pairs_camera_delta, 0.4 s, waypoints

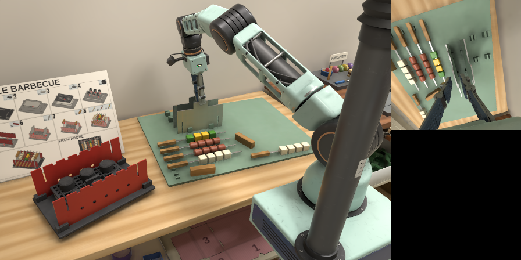R 19 -122 1308, 15 81 57, -35 -50 79, 25. Base. Camera 1575, 1 -85 -53

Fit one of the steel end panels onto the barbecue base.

position x=+0 y=+11 z=+7 rotation rx=+0.1 ry=-0.1 rz=+0.1 | base forward=+0 left=-1 turn_left=+0.0
